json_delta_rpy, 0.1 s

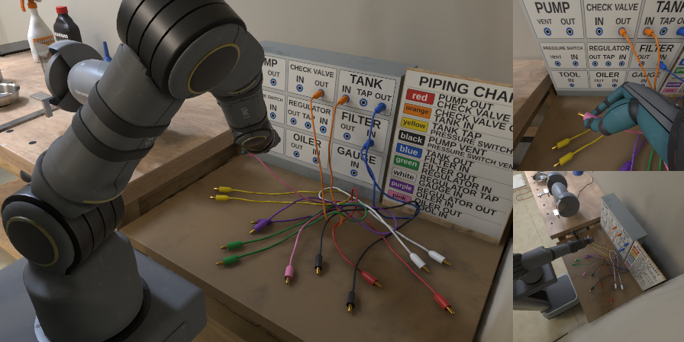R 496 58 143, 16 66 -73, 93 -34 -10, 3, tips 16 27 105, 13 47 106, 6 38 53. Base. Camera -118 -407 550, 69 51 -51, 59 -81 -1

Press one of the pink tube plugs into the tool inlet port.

{"arm": {"position": {"x": 10.4, "y": 11.3, "z": -5.9}, "rotation": {"roll": 0.0, "pitch": 0.2, "yaw": -7.2}, "grip": 0.00}}
